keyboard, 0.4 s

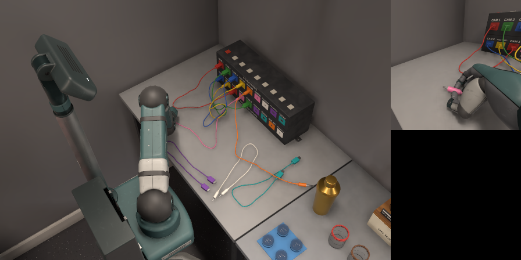R -240 1501 1270, -49 77 41, 64 0 77, 1, tips 19 34 106, 19 57 107, 7 44 66. Base. Camera 1497, -5 78 62, 100 6 0

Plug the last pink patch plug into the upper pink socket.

> r6 w1 x1 thumb 0 3 -1 index 0 -3 -1 middle 0 1 -2
